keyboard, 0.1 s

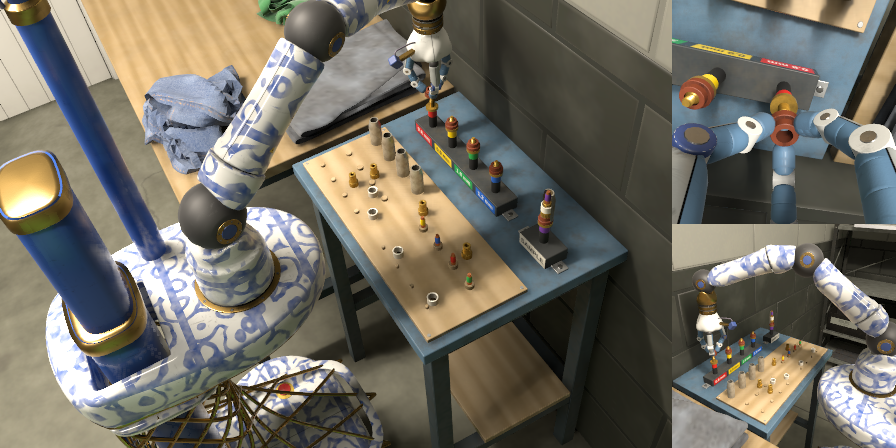R 60 976 1239, -1 100 0, -15 0 99, 17, tips 0 -16 146, 15 8 146, -14 8 147. Base. Camera 1101, -11 74 67, 99 14 0

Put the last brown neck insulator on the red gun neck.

> f2 x15
